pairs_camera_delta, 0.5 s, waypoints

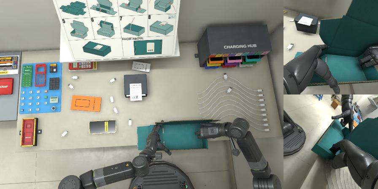R 320 206 1113, 3 19 98, -100 8 2, 9, tips 16 35 124, 23 59 124, 6 60 124, -10 43 54, -22 42 51. L 127 217 1091, 76 2 65, 26 91 -34, 96, tips 9 32 112, 25 -129 112, 4 -124 122, -9 -33 67, -20 -34 63. Base. Camera 1984, 0 -22 -98

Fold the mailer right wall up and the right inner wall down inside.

R: position x=+2 y=+3 z=+12 rotation rx=-1.0 ry=-0.1 rz=+2.1 grip=+11 thumb thumb_x=-1 thumb_y=-7 thumb_z=+0 index index_x=+1 index_y=+5 index_z=+1 middle middle_x=+0 middle_y=+5 middle_z=+1 ring ring_x=+1 ring_y=-3 ring_z=+9 little little_x=+1 little_y=-3 little_z=+7 | L: position x=-2 y=-1 z=-1 rotation rx=-2.1 ry=-0.2 rz=+0.0 grip=-1 thumb thumb_x=-6 thumb_y=-3 thumb_z=+1 index index_x=+0 index_y=+1 index_z=+1 middle middle_x=+0 middle_y=+3 middle_z=+1 ring ring_x=+0 ring_y=+0 ring_z=+0 little little_x=+1 little_y=+0 little_z=+0 | base forward=+0 left=+0 turn_left=+0.0
